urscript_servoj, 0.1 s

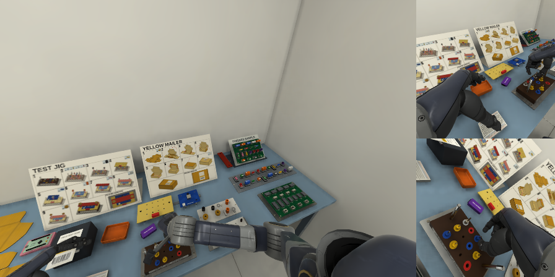R joints 28 37 -89 101 12 -72 45, 429 26 69, 0 1 -100, 91 41 0, 8, tips 15 30 124, 15 64 125, 6 42 72, -10 40 65, -22 40 58. L joints 100 38 -77 95 90 -77 -27, 412 304 147, 0 -56 -83, -94 29 -19, 96, tips 15 12 123, 21 -106 124, 4 -106 125, -13 -107 122, -28 -104 102. Torso joints 651. Base. Camera 117 -30 714, 80 -30 -53, -35 -94 0
servoj([0.4901, 0.6433, -1.5477, 1.7642, 0.2065, -1.2601, 0.7877]) # right
rq_move(233) # right
set_thumb([0.015, 0.030, 0.124]) # right
set_index([0.015, 0.064, 0.125]) # right
set_middle([0.006, 0.042, 0.072]) # right
set_ring([-0.010, 0.040, 0.065]) # right
set_little([-0.022, 0.040, 0.058]) # right
servoj([1.7455, 0.6668, -1.3352, 1.6512, 1.5623, -1.3438, -0.4718]) # left
rq_move(0) # left
set_thumb([0.015, 0.012, 0.123]) # left
set_index([0.021, -0.106, 0.124]) # left
set_middle([0.004, -0.106, 0.125]) # left
set_ring([-0.013, -0.107, 0.122]) # left
set_little([-0.028, -0.104, 0.102]) # left
set_torso([0.651])
set_base([0.000, 0.000, 0.0000])

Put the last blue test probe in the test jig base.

servoj([0.5113, 0.7069, -1.5118, 1.8585, 0.2946, -1.3457, 0.7514]) # right
set_thumb([0.015, 0.029, 0.124]) # right
set_middle([0.006, 0.043, 0.073]) # right
set_little([-0.021, 0.040, 0.059]) # right
servoj([1.7458, 0.6666, -1.3355, 1.6524, 1.5617, -1.3437, -0.4709]) # left
